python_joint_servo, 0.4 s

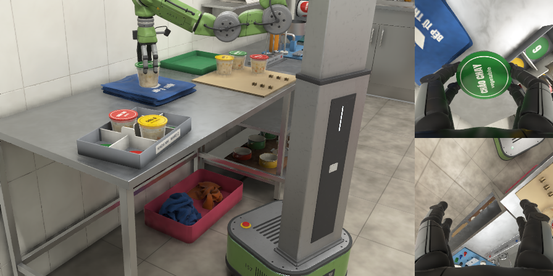R joints 55 -27 93 52 106 164 -16, 297 -509 210, 0 0 -100, 40 91 0, 126, tips 18 -74 147, 18 74 147, -18 74 147, -18 -74 147. L joints 48 -22 88 48 117 153 51, 350 488 184, 0 -2 -100, -95 30 -1, 76, tips 19 48 147, 18 -44 147, -18 -43 147, -18 44 146. Torso joints 749. Base. Camera -1074 1273 610, 73 -55 -40, -59 -81 2
right.servo_j([0.968, -0.465, 1.615, 0.912, 1.844, 2.864, -0.278])
right.gripper.move(0.126)
right.move_thumb(0.018, -0.074, 0.147)
right.move_index(0.018, 0.074, 0.147)
right.move_middle(-0.018, 0.074, 0.147)
right.move_ring(-0.018, -0.074, 0.147)
left.servo_j([0.833, -0.387, 1.538, 0.841, 2.039, 2.664, 0.888])
left.gripper.move(0.076)
left.move_thumb(0.019, 0.048, 0.147)
left.move_index(0.018, -0.044, 0.147)
left.move_middle(-0.018, -0.043, 0.147)
left.move_ring(-0.018, 0.044, 0.146)
torso.move(0.749)
base.move(0.000, 0.000, 0.000)

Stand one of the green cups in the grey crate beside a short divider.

right.servo_j([0.967, -0.466, 1.615, 0.914, 1.844, 2.863, -0.277])
left.servo_j([1.101, -0.133, 1.406, 0.690, 2.102, 2.576, 0.702])
left.gripper.move(0.061)
left.move_thumb(0.018, 0.032, 0.146)
left.move_index(0.018, -0.016, 0.142)
left.move_middle(-0.018, -0.015, 0.142)
left.move_ring(-0.018, 0.016, 0.142)
